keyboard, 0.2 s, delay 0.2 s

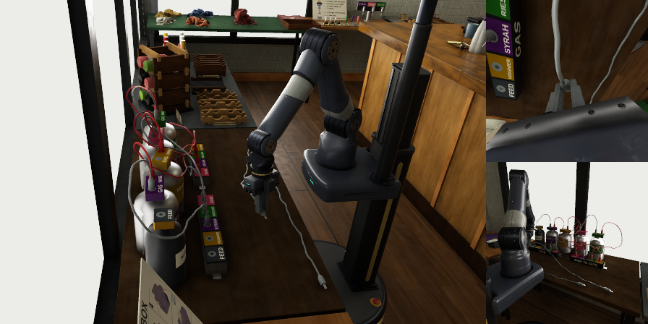R 106 765 1060, 8 99 -8, 74 0 67, 16. Base. Camera 891, 3 49 87, 100 -6 0

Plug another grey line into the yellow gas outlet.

> a26 r2 s14 i5 q8 j8 x16
